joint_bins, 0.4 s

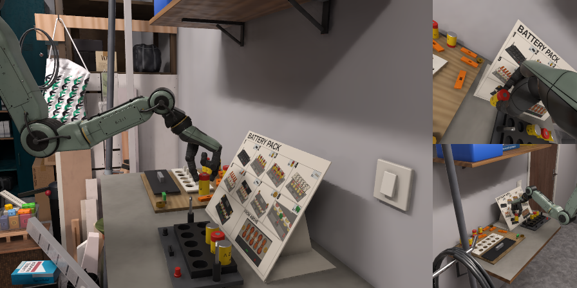R joints 56 16 99 3 -77 -4, 440 -476 141, 0 0 -100, 62 -78 1, 15, tips 20 31 149, 20 78 150, 9 54 76, -14 51 68. Torso joints 790. Base. Camera -422 -1006 453, 85 49 -20, 50 -87 2

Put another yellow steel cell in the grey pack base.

169 131 118 151 131 93 1 128 130 128 128 127 128 128 128 129 128 128 128 128 128 128 128
